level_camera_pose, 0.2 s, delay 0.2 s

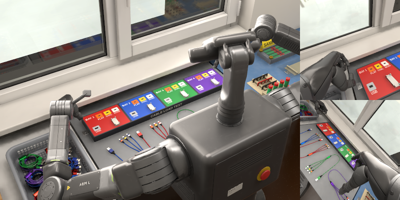R 301 894 1173, 0 99 -14, -78 9 62, 72, tips 15 -12 123, 15 105 124, 6 44 75, -10 40 67, -21 39 60. L -278 1056 1111, 29 91 31, 50 13 -85, 13, tips 17 -27 106, 17 -67 108, 6 -43 75, -10 -40 66, -22 -39 60. Base. Camera 1160, 0 67 75, 100 0 0
R575723543500599486422509562072t500500500i500500500m500500500r500500500l500500500 L431764528529591531550513415013t500500500i500500500m500500500r500500500l500500500 B500500500

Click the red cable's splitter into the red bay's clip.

R559739534504599484404508525072 L430764528529591531550514415013
